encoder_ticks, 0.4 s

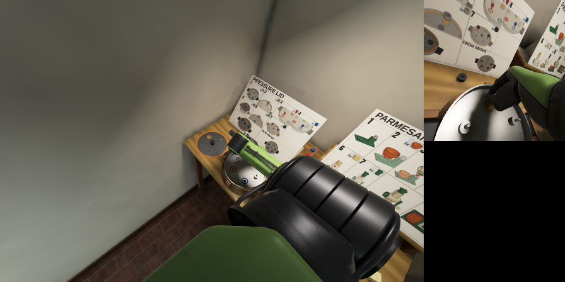R joints -12 34 104 -110 117, 294 -442 72, 0 -1 -100, -42 -91 1, 0, tips 29 46 119, 26 53 126, 4 58 126, -10 44 55. Torso joints 867. Base. Head -37 54. Camera 107 -48 772, 46 -35 -81, -61 -80 0
1916,2435,3237,797,3380,0,29,46,119,26,53,126,4,58,126,-10,44,55,867,0,0,2048,1624,2667

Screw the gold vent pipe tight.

1910,2448,3269,777,3383,1,20,35,122,24,61,126,6,61,124,-10,43,60,867,0,0,2048,1625,2667
